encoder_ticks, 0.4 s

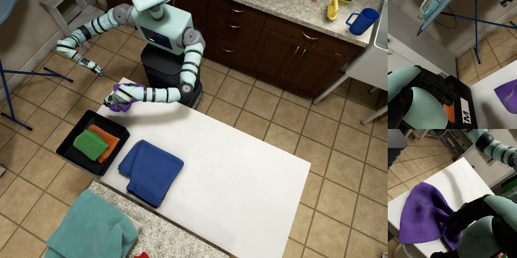R joints 43 60 -4 109 144 -109 -9, 450 -229 934, 1 18 -98, -1 98 18, 37, tips 13 15 104, 18 64 105, 4 64 105. L joints 89 40 -51 82 111 -77 9, 591 -8 957, 4 -8 -100, -35 93 -9, 36, tips 13 -15 104, 17 -64 105, 4 -64 105. Torso joints 158. Base. Camera 901 622 2014, -34 -16 -93, -45 89 1
2542,2728,2001,3292,3684,806,1942,37,13,15,104,18,64,105,4,64,105,3059,2504,1469,2984,3307,1177,2147,36,13,-15,104,17,-64,105,4,-64,105,158,0,0,2048

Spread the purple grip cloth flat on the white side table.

2543,2727,2000,3292,3683,806,1943,37,13,14,105,18,64,105,4,64,105,3059,2504,1469,2983,3308,1177,2147,36,13,-14,104,18,-63,105,3,-64,105,158,-11,-8,2048
